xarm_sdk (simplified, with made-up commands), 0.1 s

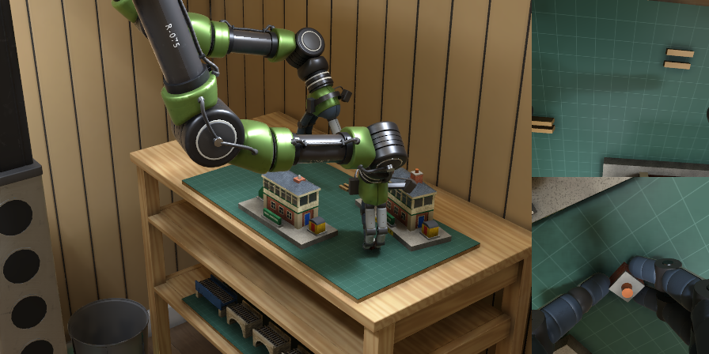R 534 -275 28, -2 -3 -100, -48 -87 4, 14, tips 0 -16 146, 12 15 147, -12 16 147. L 643 8 93, 0 0 -100, 0 -100 0, 126, tips 0 74 145, 12 -73 146, -12 -73 147. Base. Camera -471 -1318 862, 53 73 -44, 81 -59 -1
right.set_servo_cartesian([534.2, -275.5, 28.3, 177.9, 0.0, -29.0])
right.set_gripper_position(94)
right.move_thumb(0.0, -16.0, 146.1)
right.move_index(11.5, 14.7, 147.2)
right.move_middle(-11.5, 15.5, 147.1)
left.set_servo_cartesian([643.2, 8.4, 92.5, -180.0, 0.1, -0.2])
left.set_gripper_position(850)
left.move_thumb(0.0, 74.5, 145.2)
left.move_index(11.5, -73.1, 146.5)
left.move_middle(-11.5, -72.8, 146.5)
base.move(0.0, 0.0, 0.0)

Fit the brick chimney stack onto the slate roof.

right.set_servo_cartesian([534.4, -275.2, 29.0, 177.9, 0.0, -29.0])
right.set_gripper_position(0)
right.move_thumb(0.0, -9.3, 143.7)
right.move_index(11.5, 9.5, 145.6)
right.move_middle(-11.5, 12.6, 146.4)
left.set_servo_cartesian([643.4, 8.1, 92.4, -180.0, 0.1, -0.2])
left.move_thumb(0.0, 74.4, 145.3)
left.move_index(11.5, -73.0, 146.5)
left.move_middle(-11.5, -72.7, 146.6)
base.move(-0.1, 0.0, 0.0)
